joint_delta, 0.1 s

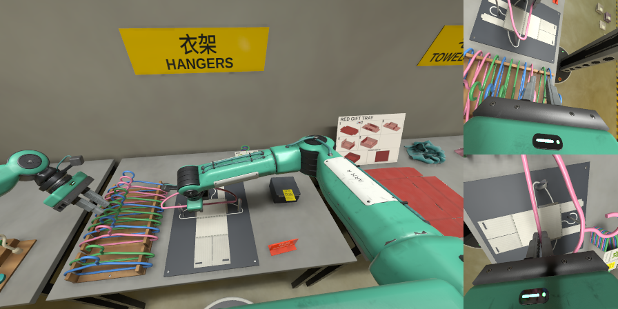R joints 77 8 -99 99 63 -82 6, 500 85 150, 21 0 -98, 98 0 21, 6. L joints 68 80 -78 105 121 -79 -66, 458 382 253, -19 -58 -79, -97 0 24, 22. Torso joints 755. Base. Camera 138 -5 744, 73 -8 -68, -11 -99 0

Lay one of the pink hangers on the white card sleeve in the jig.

R492519514476549507448494 L466587498538498562402500 B500500500
